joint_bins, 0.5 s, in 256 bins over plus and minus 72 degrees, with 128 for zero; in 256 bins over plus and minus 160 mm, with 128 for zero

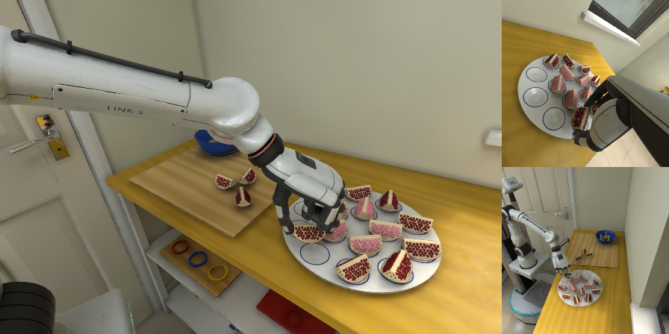R joints -1 -7 119 -44 47 42, 571 -52 73, -1 1 -100, 82 -57 -1, 37, tips 21 27 176, 21 106 178, 9 64 89, -15 61 79, -31 59 72. Torso joints 333. Base. Camera 282 -365 452, 41 77 -48, 86 -51 -9

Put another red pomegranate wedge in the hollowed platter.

133 130 133 128 118 132 41 128 125 129 128 130 129 128 128 128 128 128 128 128 128 128 128 128 128 128
